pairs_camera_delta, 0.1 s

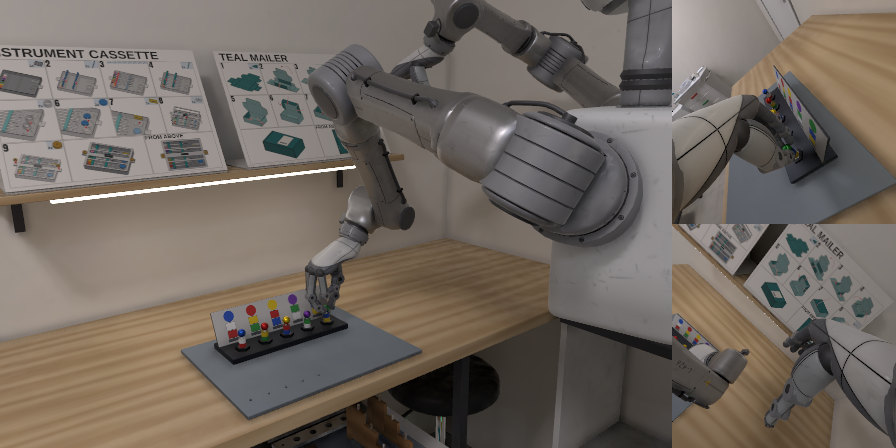R 152 -229 1162, 2 97 23, -73 -14 67, 104, tips 9 -10 133, 25 112 135, 7 113 135, -11 113 131. L -22 172 1175, 3 97 22, 83 -14 54, 8, tips 16 -38 134, 26 -61 135, 7 -62 135, -11 -44 66. Base. Camera 497, -2 -97 -23

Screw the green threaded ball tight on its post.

R: position x=+1 y=+0 z=+0 rotation rx=+0.1 ry=+0.0 rz=-0.1 thumb thumb_x=+0 thumb_y=+0 thumb_z=+0 | L: position x=+2 y=+1 z=-1 rotation rx=+1.0 ry=+27.8 rz=+6.2 grip=-8 thumb thumb_x=+0 thumb_y=-9 thumb_z=-3 index index_x=-1 index_y=+3 index_z=-1 middle middle_x=+0 middle_y=+4 middle_z=-2 ring ring_x=+0 ring_y=+0 ring_z=-3 | base forward=+0 left=+0 turn_left=+0.0
